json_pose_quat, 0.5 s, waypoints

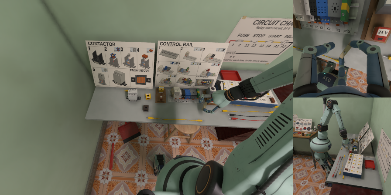R 364 -127 65, 16 33 -93, -40 -84 -36, 49, tips 0 -30 146, 30 15 147, -30 15 147. Base. Camera 39 213 673, 51 2 -86, 4 -100 0
{"arm": {"position": [0.364, -0.127, 0.065], "rotation": [0.180, -0.958, 0.219, -0.042], "gripper": 0.049, "thumb": [0.000, -0.030, 0.146], "index": [0.030, 0.015, 0.147], "middle": [-0.030, 0.015, 0.147]}, "base": [0.000, 0.000, 0.000]}

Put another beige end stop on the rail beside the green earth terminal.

{"arm": {"position": [0.437, -0.125, 0.103], "rotation": [0.186, -0.980, 0.066, -0.014], "gripper": 0.034, "index": [0.025, 0.014, 0.146], "middle": [-0.025, 0.014, 0.146]}}
